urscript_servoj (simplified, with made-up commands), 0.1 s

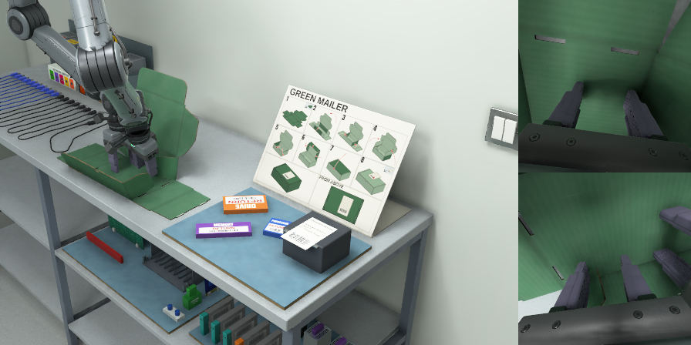R joints -8 32 -56 88 -6 -39 57, 224 -123 888, 22 23 -95, -19 96 19, 45. L joints 2 6 -64 67 -9 -62 -9, 200 -21 865, 0 0 -100, 99 16 0, 58. Torso joints 766. Base. Camera -453 -1580 1701, 53 71 -47, 80 -60 1
right: servoj([-0.1464, 0.5614, -0.9746, 1.5418, -0.1085, -0.6745, 1.0033])
right: rq_move(134)
left: servoj([0.0301, 0.1007, -1.1187, 1.1629, -0.1510, -1.0767, -0.1525])
left: rq_move(98)
set_torso([0.766])
set_base([0.000, 0.000, 0.0000])

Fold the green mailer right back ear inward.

right: servoj([-0.1488, 0.5649, -0.9744, 1.5463, -0.1081, -0.6744, 1.0037])
left: servoj([0.0339, 0.0959, -1.1330, 1.1308, -0.1439, -1.0490, -0.1572])
left: rq_move(97)
set_torso([0.765])
set_base([0.000, 0.000, -0.0002])
